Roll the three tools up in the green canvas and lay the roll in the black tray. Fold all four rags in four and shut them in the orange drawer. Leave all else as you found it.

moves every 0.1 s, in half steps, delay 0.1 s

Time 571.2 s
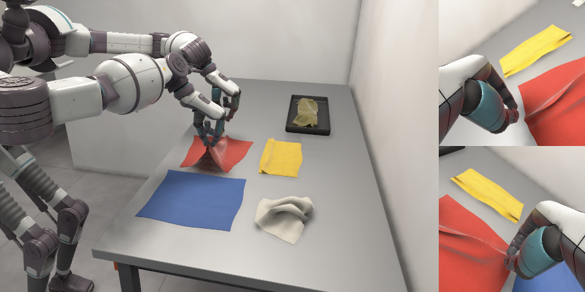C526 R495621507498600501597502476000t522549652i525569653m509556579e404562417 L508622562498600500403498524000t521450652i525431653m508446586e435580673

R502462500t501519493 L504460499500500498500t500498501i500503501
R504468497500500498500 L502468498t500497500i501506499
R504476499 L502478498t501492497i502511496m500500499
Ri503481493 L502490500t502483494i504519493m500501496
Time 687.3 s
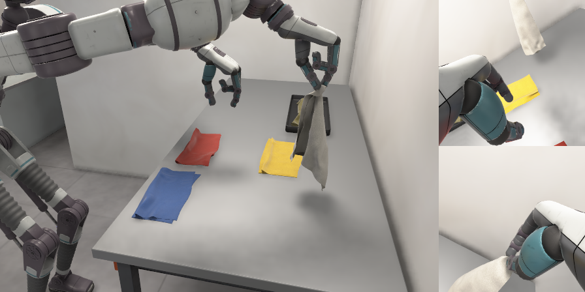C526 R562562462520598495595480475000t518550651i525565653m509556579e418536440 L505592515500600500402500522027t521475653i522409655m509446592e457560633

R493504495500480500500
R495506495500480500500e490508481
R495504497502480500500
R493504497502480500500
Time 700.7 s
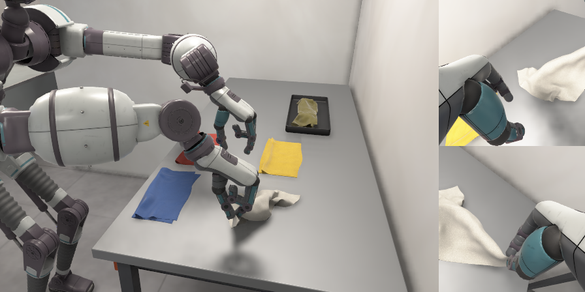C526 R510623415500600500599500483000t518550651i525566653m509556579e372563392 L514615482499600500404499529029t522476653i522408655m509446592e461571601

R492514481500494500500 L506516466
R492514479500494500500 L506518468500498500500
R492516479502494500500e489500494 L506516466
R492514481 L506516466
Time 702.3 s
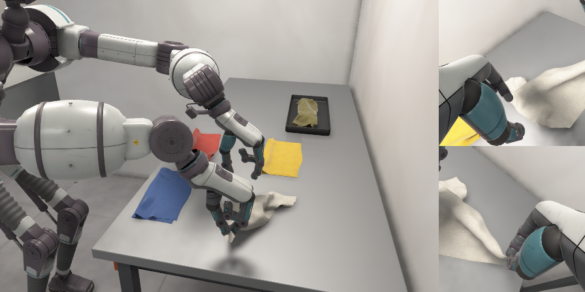C526 R507628408500600500599500490000t518550651i525566653m509556579e369564390 L518624464499600501404499527029t522476653i522408655m509446592e459574581

R500500502
hold
hold
R500500500500488500500 L497502494500496500500t500501500i500499500
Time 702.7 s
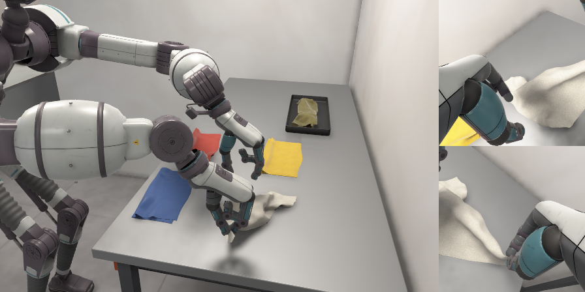C526 R507628408500600500599500490000t518550651i525566653m509556579e369564390 L518624464499600501404499527029t522476653i522408655m509446592e459574581

R500500500500476498500 L496504491500492500500
R500500498500470498500 L496508489500492500500
R500502498500470500500 L498510488500492500500
R500500500502472500500 L496512489500490500500t500501500i500499500e496498480
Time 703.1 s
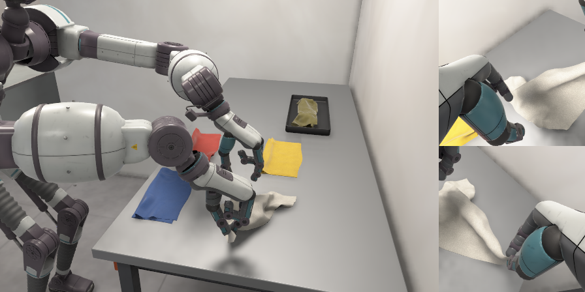C526 R507628408501600499600499503000t518550651i525566653m509556579e368565390 L517625462498600500403498523030t521477653i522407655m509446592e458575579

R502500500502472500500 L496512487500490500500
R500500500500472500500 L495514485500488500500
R500500500500470500500 L493518483500486500500
R500500498500470500500 L492522479500486500500
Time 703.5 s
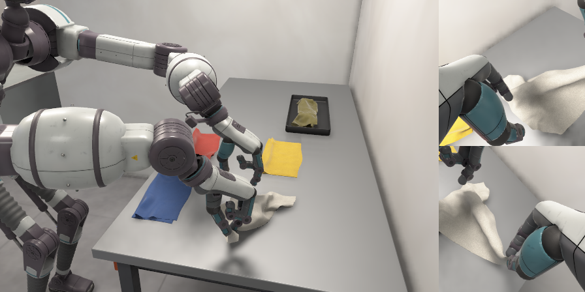C526 R507628408501600500597499524000t517550651i525565653m509556579e370568391 L516628460498600500401498515031t521477653i522407655m509446592e458575575

R500500498500474500500 L494522477500486500500
R500502500500484502500 L494526477500486500500
L492526479500486500500
L493526485502486500500
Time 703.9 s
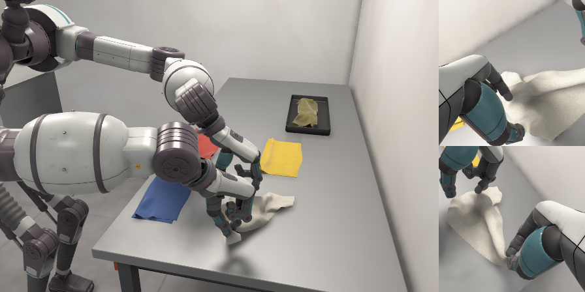C526 R507628408500600500591500541000t517551651i525565653m509556579e372570392 L515632455498600500400498505031t521477653i522407655m509446592e455578568

R500498500 L496522491502486498500
L499518494
L500518498500496500500
L500516500e498502500
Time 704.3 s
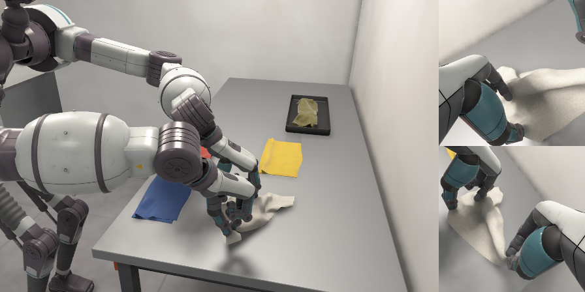C526 R507628408500600500591500541000t517551651i525565653m509556579e372570393 L514637453498600500400498496031t521477653i522407655m509446592e453580562

L500516500e500500498
L500514500
L500514498
hold
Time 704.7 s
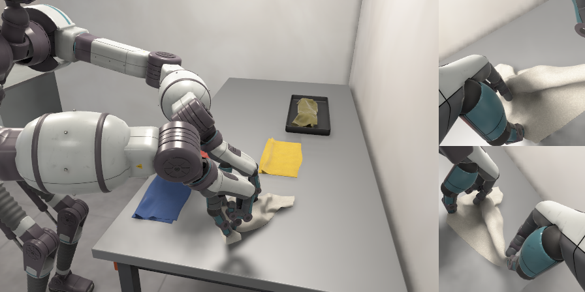C526 R507628408500600500591500541000t517551651i525565653m509556579e373570393 L514640453498600500400498495031t521477653i522407655m509446592e453580562

hold
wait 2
L500512500i500499500
R504502497
Re500494500 Lt500501500
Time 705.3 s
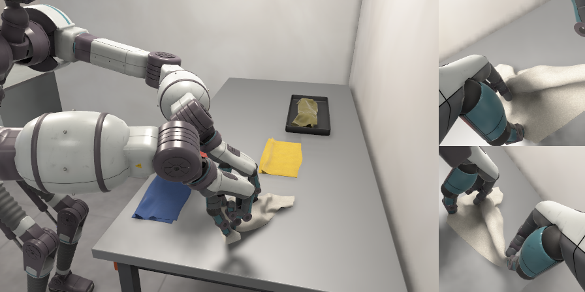C526 R507628408500600500591500541000t517551651i525565653m509556579e372570393 L514640453499600500400499495031t521477653i521407655m509446592e453581562

hold
R502502498
hold
Lt500498500i500501500
L502512500t500496500i500504500
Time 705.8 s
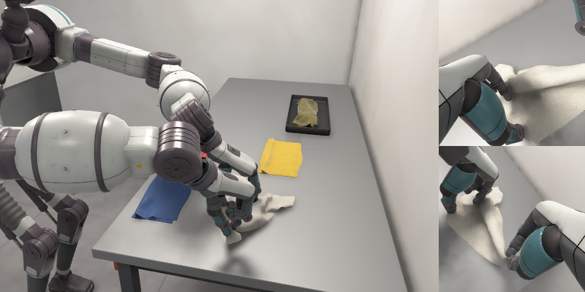C526 R507628408500600500591500541000t517551651i525565653m509556579e373569393 L514640453499600500400499495031t521478653i521406655m509446592e453581562

Lt501487498i502513498m500500497
L504512499t502478496i503521496m500501496
Lt502478495i504523495m500500496
L504510499t501483496i502516496m500500496
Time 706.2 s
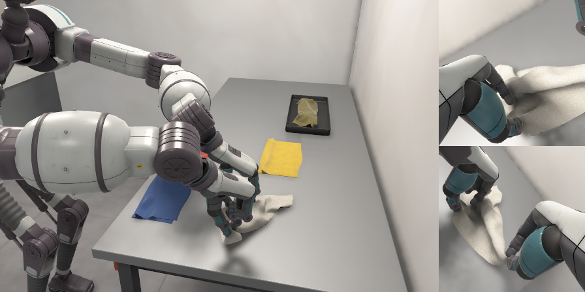C526 R507628408500600500591500541000t517551651i525565653m509556579e373569393 L515641453499600500400499496007t522461651i524422652m509446589e453581562

L504506501t500490498i501509498m500500496
L504504501t500496500i500503500m500500496
L504504501t500499501i500502501m500500496
L506504501t500500501i500500501m500500496
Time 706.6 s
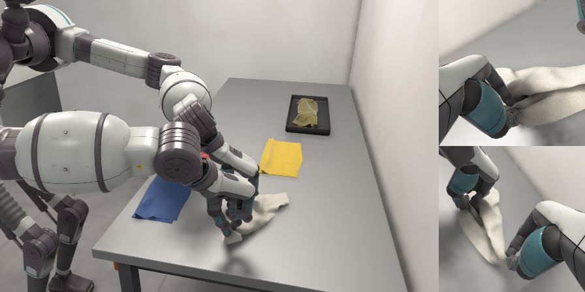C526 R507628408500600500591500541000t517551651i525565653m509556579e373569393 L515641452498600500400498496000t523452649i525431651m509446584e453581561

Lt499501501i500500501m500500496
L504506501t499502502i499498502m500499497
L504506501t499501501
L504508501t499497500i500502500m500499499
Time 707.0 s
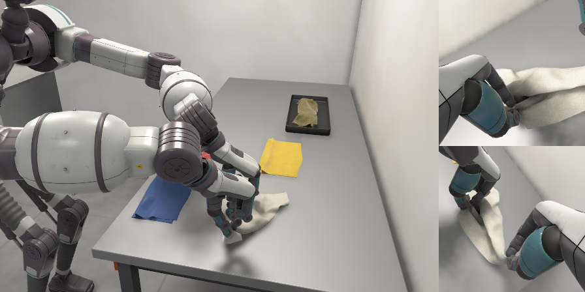C526 R507628408500600500591500541000t517551651i525565653m509556579e373569393 L516641452498600500400498496000t523453651i525431652m509445580e453581561

L504508501t500495499i501504499
L507508503t500493499i501505499
Lt500491498i501507498
L509508502t501485495i502514495
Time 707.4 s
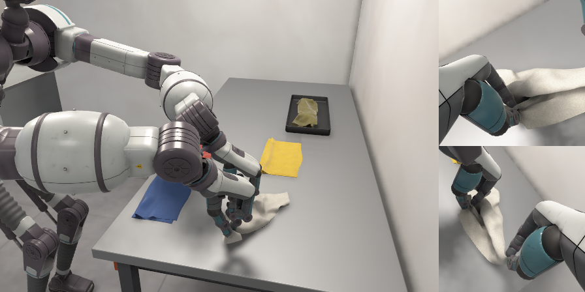C526 R507628408500600500591500541000t517551651i525565653m509556579e373569393 L517641453498600500400498496000t523452651i525432653m509444579e453581561

L510510500t501483494i502516494
L508510501i503516494
Lt502482494
Li503516493
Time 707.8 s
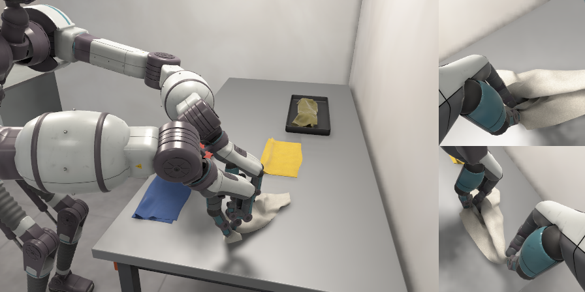C526 R507628408500600500591500541000t517551651i525565653m509556579e373569393 L518640453498600500400498496000t523452652i525432653m509444579e453581560

Li503517493
Lt501482493
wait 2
L502506500500502500500
R502502500500502500500 L502500500
L502494500500502500500
R500500500500502500500 L502490500500502500500
R498498500500502500500 L500484500
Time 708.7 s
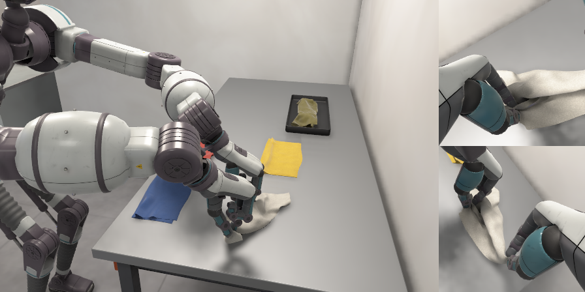C526 R508628408500600500592500540000t517551651i525565653m509556579e373569393 L518640453498600500400498497000t523452652i526432653m509444579e453581561

R498496500500502500500 L500482500500502500500
R500496500500502500500 L500482500500504500500
R502498500500504500500 L502484502500504500500
R502498500500508500500 L502482502500506500500
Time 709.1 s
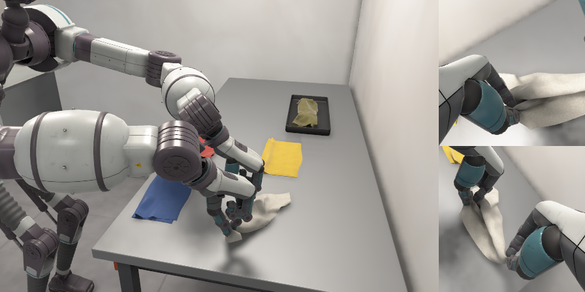C526 R507627408500600500592500539000t517551651i525565653m509556579e372569392 L518637453498600500400498499000t523452652i526432653m509444579e453579562

R500494502500510500500 L502478502500510498500e508482511
R500490502500512500500 L500476502500512498500
R502488502500514500500 L501474504500512500500
R505488503500514500500 L503476506500512500500
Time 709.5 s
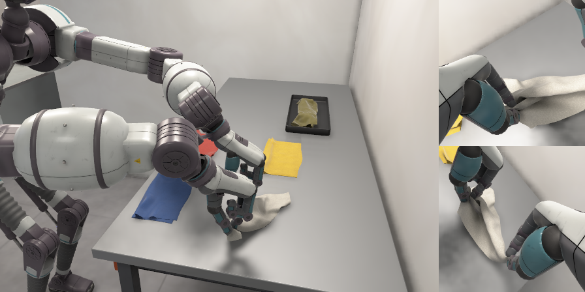C526 R508626408500600500595500532000t517551651i525565653m509556579e371568392 L519632453499600500400499505000t523452652i526432653m509444579e455576564

R507488503500514500500 L505474505500512500500
R507486503500514500500 L505474505500510500500
R507484503500512500500 L505470505498510498500
R505482503500512498500 L505470505498512498500
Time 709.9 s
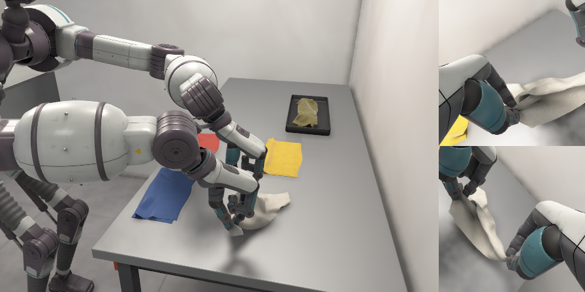C526 R509624409500600500597500523000t517550651i525565653m509556579e371566392 L519627454499600500401499513000t523452652i526432653m509444579e456574567

R507482503498514498500 L505472505500512500500
R507480503500512498500e502482500 L507474505500508500500
R507480503500508498500 L507472505500504498500
R509478502500506498500 L509472504499504496500
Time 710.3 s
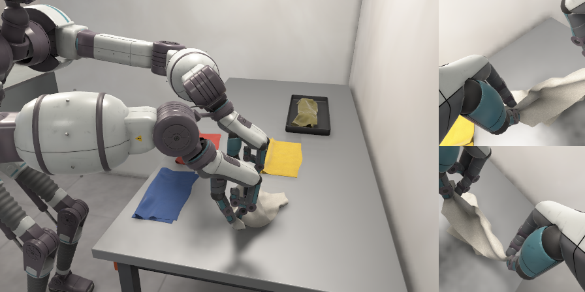C526 R510620409501600500599499514000t517550651i525566653m509556579e371563392 L520621455500600500402500520000t523452652i526432653m509444579e457572570

R511476502500506498500 L511470502499504496500e503480508
R513474504500506498500 L513470504
R513472504499506496500 L513468506499502496500
R515470503499506496500 L515468503497504496500
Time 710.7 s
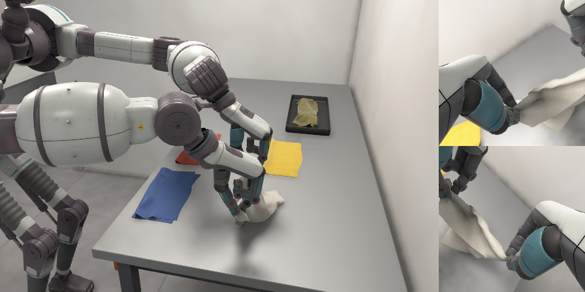C526 R512615410502600500600498509000t517550651i525566653m509556579e372561392 L523615456502600499403502523000t523452652i526432653m509444579e458568571

R516468501501506496500 L515468503497504496500
R517468503501506496500 L517468503
R516468501499508496500 L517470503499502496500
R518468501499508496500 L517470503499504496500
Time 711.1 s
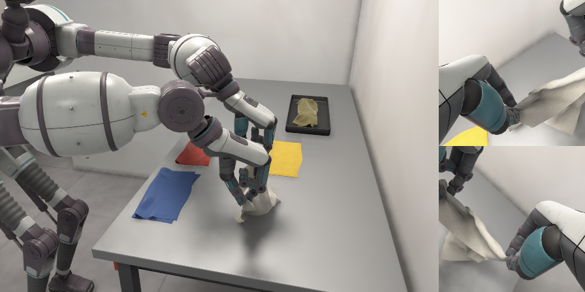C526 R516608410505600500600495505000t518550651i525565653m509556579e374559393 L526608457505600498403505525000t523452652i526432653m509444579e458565573

R519468503500506498500e512482508 L517470503499504496500
R519468503500506498500e516480509 L519470503499504496500
R521468502499506496500 L518470501
R520470500499506496500 L519472503499502496500
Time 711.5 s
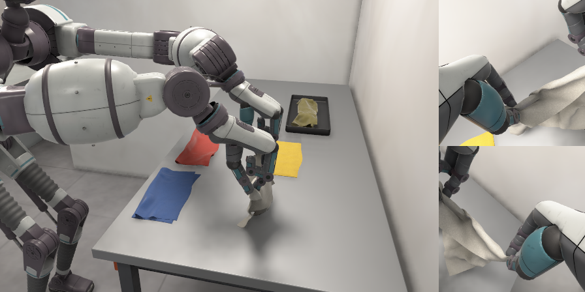C526 R520601411507600500600493500000t518550651i525565653m509556579e377556395 L530602457507600498404508527000t523452652i526432653m509444579e458563573

R520472500499506496500 L518474501499504496500e500482502
R519472503499508496500 L521474502499504496500
R519474503499506496500 L521474502497502496500
R518476501499504496500 L519476503497502496500
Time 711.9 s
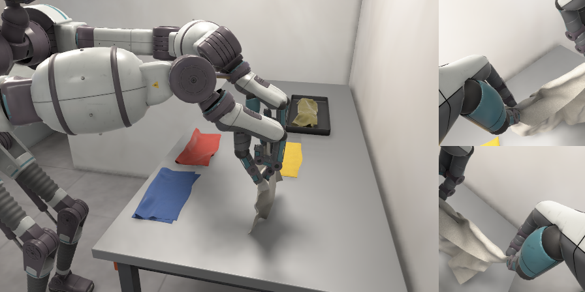C526 R524595411510600499599490495000t518550651i525565653m509556579e380554396 L534596457509600497405510529000t523452652i526432653m509444579e458559572

R520478500501502496500 L519478503499502494500
R520478500501502494500 L518478501499500494500
R520480500499502494500 L518480501499500494500
R520480500499502494500 L520480500497500494500
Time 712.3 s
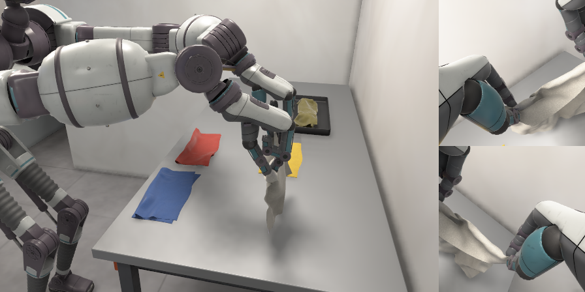C526 R528590411513599500599487493000t518550651i525565653m509556579e382553398 L538591458513599496406513530000t523452652i526432653m509444579e458557572

R520480500499502494500 L520478500497500494500
R522480500499502494500e514488510 L522480500497500494500
R522480500499500494500 L522480500499500494500
R522480500499500494500 L522480500499500494500
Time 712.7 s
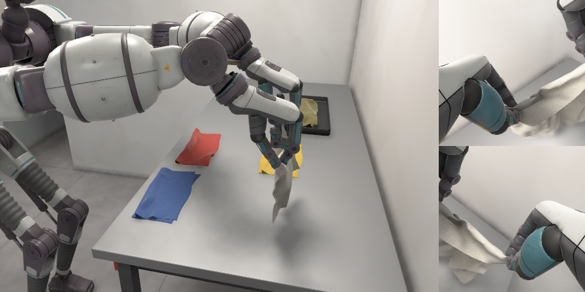C526 R533586411517599499598483492000t518550651i525565653m509556579e385551400 L542587458516599494406517530000t523452652i526432653m509444579e458556571

R522482498499502494500 L522480500499500494500
R524482500499502494500 L522482498497500494500
R524484500499502494500 L522484498497500494500
R524484500499502494500 L524484500499500494500e497488492
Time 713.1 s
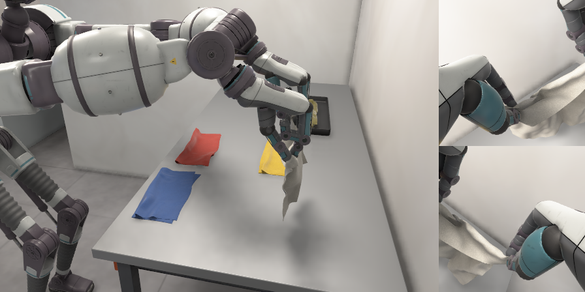C526 R537582411520598498598480491000t518550651i525565653m509556579e388550403 L547583458520598493407521530000t523452652i526432653m509444579e457554570

R524484500499502494500 L526484499499500494500e496486491
R524484500499500494500 L526484499499500494500
R524486500499500494500 L522486500497500494500
R516490497 L514492499
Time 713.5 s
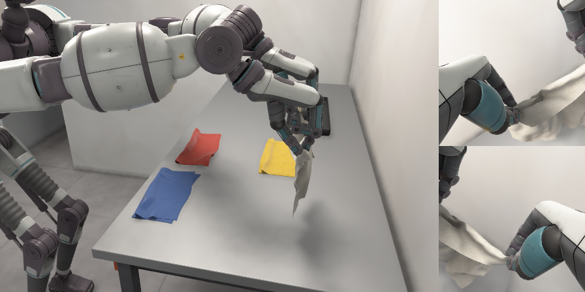C526 R543579411524597497597476491000t518550651i525565653m509556579e392549405 L553580457523597493408524530000t523452652i526432653m509444579e457552567

L506498499
R500500500
hold
hold
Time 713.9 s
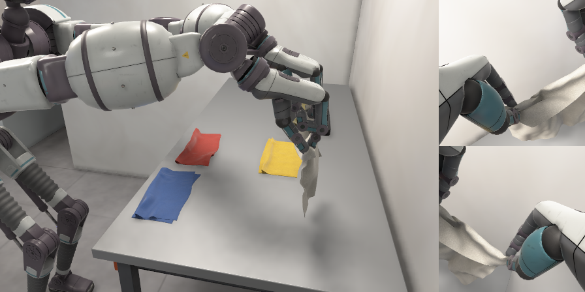C526 R545578411526597497596474491000t518550651i525565653m509556579e393549406 L555579457525597492408526529000t523451652i526432653m509444579e456552567

hold
R500500502 L500500502
L500498502
R498498502
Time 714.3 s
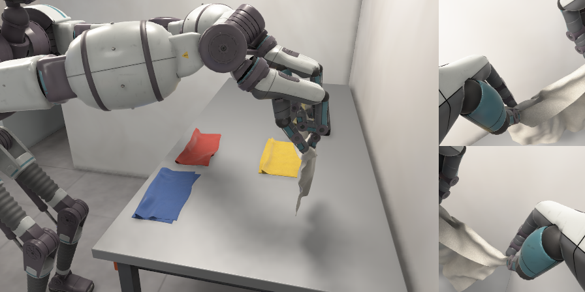C526 R545578411526597497596474491000t518550651i525565653m509556579e393549406 L555579457525597492408526529000t523451652i526432653m509444579e456552567

hold
hold
hold
hold
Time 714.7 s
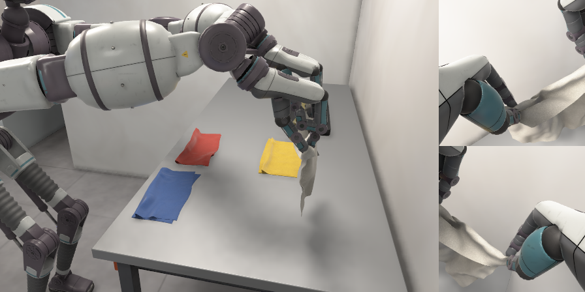C526 R545577411526597497596474491000t518550651i525565653m509556579e393549406 L555578458525597492408526529000t523451652i526432653m509444579e456552567

hold
hold
hold
hold
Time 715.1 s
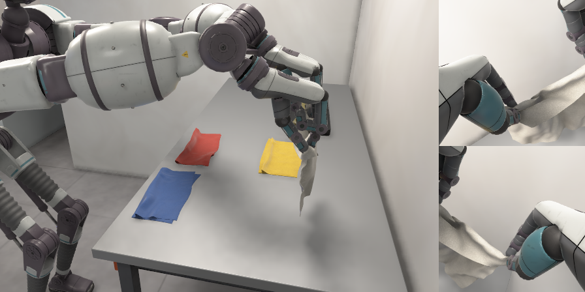C526 R545577411526597497596474491000t518550651i525565653m509556579e393549406 L555578458525597492408526529000t523451652i526432653m509444579e456552567

R496506501 L496506501
R492514501 L492512501
R490518502 L490518502502500502500
R488516502502500502500 L490516502
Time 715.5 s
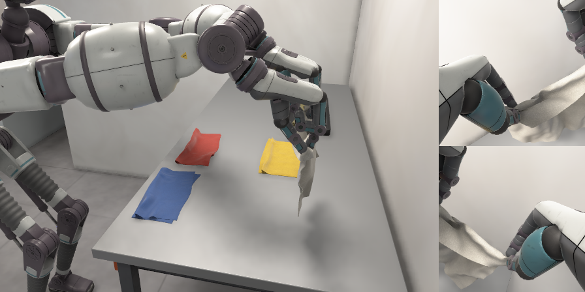C526 R544579411526597497596474491000t518550651i525565653m509556579e392550406 L554580458525597491408526529000t523451652i526432653m509444579e457552568

R488516502e490498492 L489516504500500502500
R489518504500500502500 L489516504
R487516506 L487518504500500502500
R487518504500500502500 L487518504
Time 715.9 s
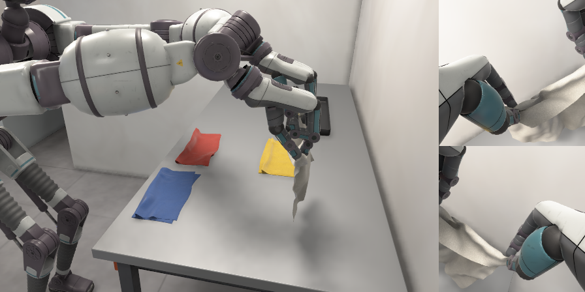C526 R542582412525597498596475491000t518550651i525565653m509556579e390550404 L551583458524597492408525529000t523451652i526432653m509444579e457554570

R484520503 L486520503501500504500
R484520503501500504500 L486520503
R484520503501500504500 L485520505503500504500e502502512
R483520507501500504500 L483522507503500504500
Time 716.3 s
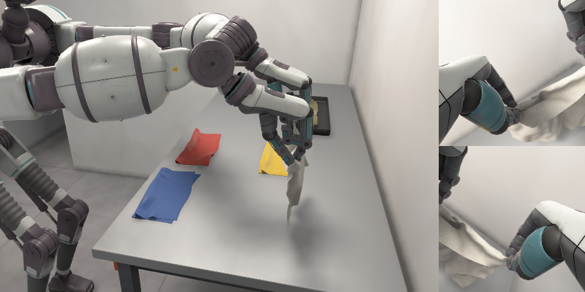C526 R538586413523597498597476490000t518550651i525565653m509556579e387552402 L548587459522597492407523529000t523452652i526432653m509444579e458557572

R481522506501500506500 L481522508501500506500
R481522506 L478522504501500506500
R480524504501500504500 L480522504
R479524506501500504500 L478524504501500504500
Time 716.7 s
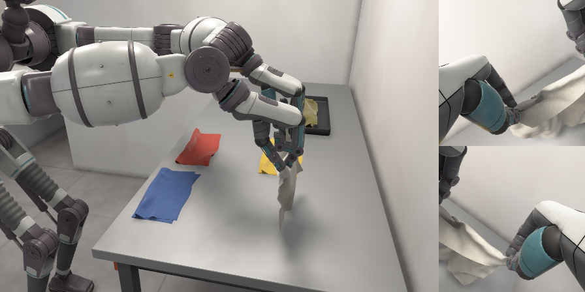C526 R535591414520598498597480490000t518550651i525565653m509556579e385553400 L545592460519598494407520530000t523452652i526432653m509444579e459558575

R477524506501500506500 L479526508501500506500
R477526508 L477524508
R475526507501500504500 L477524506503500504500
R475526507501500506500e484500491 L475526507503500504500
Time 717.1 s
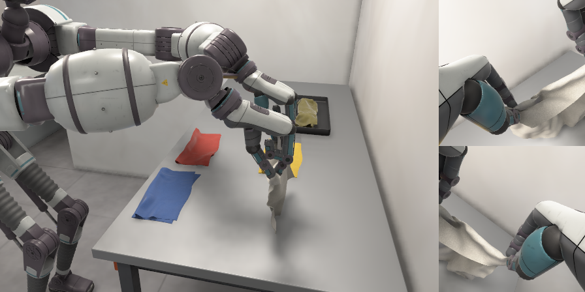C526 R530596415518598498598482490000t518550651i525565653m509556579e382555398 L540597462517598494406518530000t523452652i526432653m509444579e459561578

R477524506 L475526507503500506500
R477524506501500504500 L477526508501500506500
R475528507501500506500 L475528507501500506500
R475526507 L477526506
